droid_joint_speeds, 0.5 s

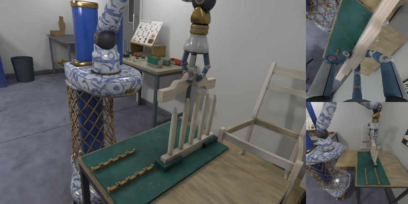R joints 5 32 18 83 -10 68 15, 568 66 304, -1 0 -100, 100 -1 -1, 33, tips 0 -22 150, 22 14 147, -22 14 147. Torso joints 570. Base. Camera 991 -510 493, -67 63 -39, 66 75 7

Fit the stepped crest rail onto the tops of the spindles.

[-0.07, 0.29, -0.03, -0.49, -0.04, 0.28, -0.04, 0.87, 0.000, 0.000, 0.000, 0.000, 0.000, 0.000, 0.000, 0.000, 0.000, 0.000, 0.000, 0.000, 0.000]
